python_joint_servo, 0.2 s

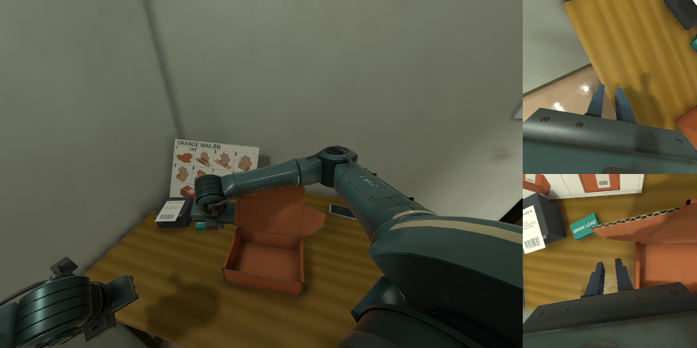R joints 83 37 -93 107 -121 84 -73, 501 -146 138, 37 -10 -92, -53 -84 -12, 20. L joints 82 39 -101 124 48 -82 95, 428 123 112, 45 3 -89, 7 -100 0, 20. Torso joints 398. Base. Head -34 32. Camera 104 -50 568, 71 -47 -53, -55 -83 0
right.servo_j([1.446, 0.648, -1.623, 1.876, -2.105, 1.463, -1.277])
right.gripper.move(0.020)
left.servo_j([1.428, 0.685, -1.765, 2.168, 0.845, -1.426, 1.665])
left.gripper.move(0.020)
torso.move(0.398)
base.move(0.000, 0.000, 0.000)
head.move(-0.588, 0.559)

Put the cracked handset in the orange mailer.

right.servo_j([1.476, 0.703, -1.593, 1.934, -2.063, 1.507, -1.242])
right.gripper.move(0.060)
left.servo_j([1.428, 0.684, -1.765, 2.170, 0.844, -1.428, 1.667])
base.move(0.000, 0.000, -0.001)
